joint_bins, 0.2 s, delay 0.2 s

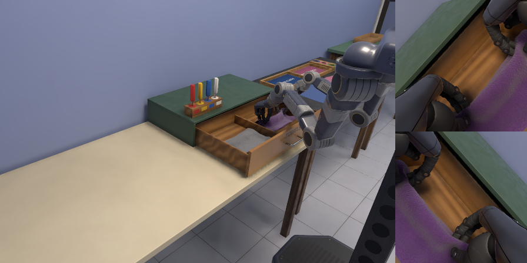R joints 42 22 -37 87 27 -70 -23, 534 -254 836, -1 0 -100, 95 30 0, 10, tips 16 32 124, 25 57 126, 7 58 126, -10 43 56, -22 42 51. L joints -45 32 15 70 -17 -65 15, 535 -89 836, -1 0 -100, -96 29 1, 8, tips 14 -33 124, 24 -56 126, 6 -57 125, -10 -43 56, -22 -42 51. Torso joints 614. Base. Camera -192 1163 1538, 60 -64 -49, -71 -70 4

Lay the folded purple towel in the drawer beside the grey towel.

128 128 128 125 128 131 127 0 128 128 128 128 128 128 128 128 128 128 128 128 128 128 128 128 128 128 125 128 131 129 0 128 128 128 128 128 128 128 128 128 128 128 128 128 128 128 128 128 128 128
